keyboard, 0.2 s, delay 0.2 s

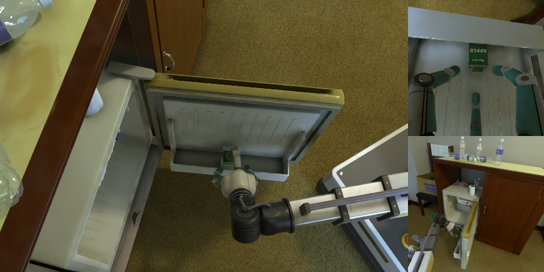R 112 1165 347, -4 63 78, -88 -38 27, 67, tips 0 -42 146, 36 21 146, -36 20 146. Camera 1522, 2 94 34, 100 -2 0

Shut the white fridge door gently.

> r23 i1 x1
